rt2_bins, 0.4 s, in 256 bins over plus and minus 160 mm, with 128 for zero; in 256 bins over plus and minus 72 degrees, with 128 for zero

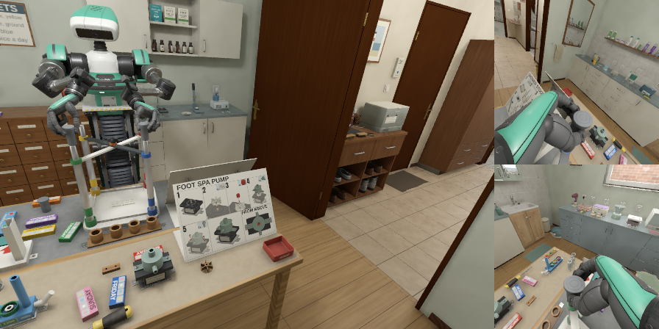R 721 -151 438, 50 16 -85, 26 -97 -3, 20, tips 15 28 124, 24 62 126, 6 63 125, -10 43 56, -22 42 51. L 739 97 435, 74 -35 -57, -42 -91 0, 22, tips 15 -27 124, 23 -63 125, 6 -64 125, -10 -43 56, -22 -42 51. Base. Camera 1744 -28 772, -77 46 -44, 48 87 8

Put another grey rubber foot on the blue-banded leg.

0 128 128 112 127 128 128 241 128 128 128 128 128 128 128 128 128 128 128 128 128 128 128 128 128 112 128 128 128 237 128 128 128 128 128 128 128 128 128 128 128 128 128 128 128 128 128 128
